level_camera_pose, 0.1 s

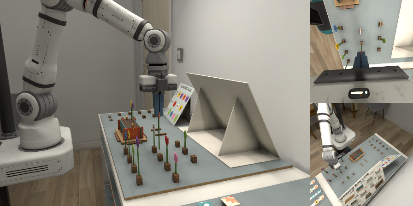R 9 185 716, 0 100 0, 95 0 30, 1. Camera 359, 0 21 98, 100 1 0
R502546429500600500595500530001

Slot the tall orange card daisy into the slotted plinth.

R498542436500600500595500530000
